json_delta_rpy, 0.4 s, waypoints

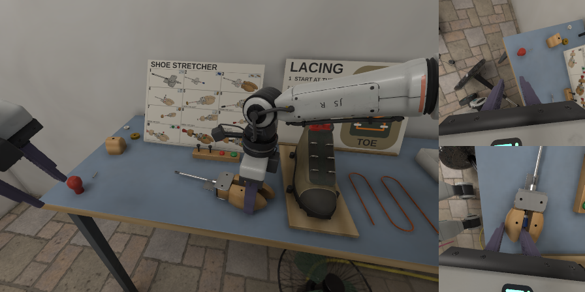R 489 -48 18, -1 0 -100, 97 -24 -1, 39. L 387 352 144, 32 10 -94, 92 -26 29, 44. Base. Head 4 36. Camera 157 7 425, 81 6 -58, 8 -100 0

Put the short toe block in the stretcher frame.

{"right": {"position": {"x": 0.0, "y": 0.0, "z": -1.0}, "rotation": {"roll": 0.0, "pitch": 0.0, "yaw": 0.5}, "grip": 0.42}, "left": {"position": {"x": 0.1, "y": 0.0, "z": 0.0}, "grip": 0.22}, "base": {"forward": -0.2, "left": 0.0, "turn_left": 0.0}}
